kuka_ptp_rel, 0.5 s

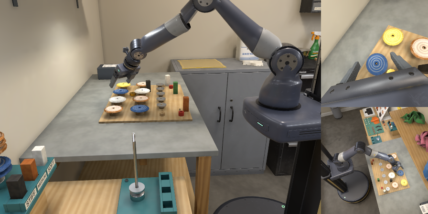R joints 24 58 61 -38 30 -123, 670 -349 978, 39 -51 -76, -79 -61 0, 92. Torso joints 566. Base. Camera 653 862 1302, -14 -92 -36, -99 15 -2

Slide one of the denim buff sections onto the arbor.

PTP_REL {A1 -0.03, A2 3.15, A3 -0.17, A4 -3.66, A5 -2.25, A6 4.17}
